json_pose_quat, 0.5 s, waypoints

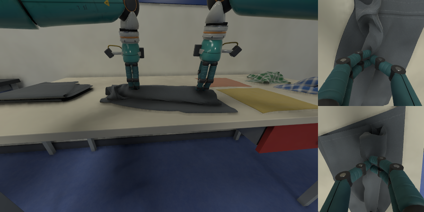R 572 -153 870, 19 -1 -98, -98 10 -19, 0, tips 0 -8 146, 12 4 147, -12 4 147. L 611 96 864, 18 2 -98, 98 9 18, 0, tips 0 6 145, 12 -7 147, -12 -4 146. Base. Head 0 26. Camera 192 0 973, 90 0 -44, 0 -100 0
{"right": {"position": [0.572, -0.153, 0.870], "rotation": [0.066, -0.667, 0.739, -0.066], "gripper": 0.000, "thumb": [0.000, -0.008, 0.146], "index": [0.012, 0.004, 0.147], "middle": [-0.012, 0.004, 0.147]}, "left": {"position": [0.611, 0.096, 0.864], "rotation": [0.060, 0.670, 0.736, 0.071], "gripper": 0.000, "thumb": [0.000, 0.006, 0.145], "index": [0.012, -0.007, 0.147], "middle": [-0.012, -0.004, 0.146]}, "base": [0.000, 0.000, 0.000], "head": [0.000, 0.451]}

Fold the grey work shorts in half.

{"right": {"position": [0.552, -0.158, 0.890], "rotation": [0.151, -0.673, 0.708, -0.152], "thumb": [0.000, 0.022, 0.128], "index": [0.012, -0.020, 0.134], "middle": [-0.012, -0.019, 0.134]}, "left": {"position": [0.601, 0.094, 0.880], "rotation": [0.139, 0.658, 0.722, 0.162], "thumb": [0.000, -0.022, 0.128], "index": [0.012, 0.016, 0.134], "middle": [-0.012, 0.017, 0.135]}, "base": [-0.001, 0.000, 0.000]}
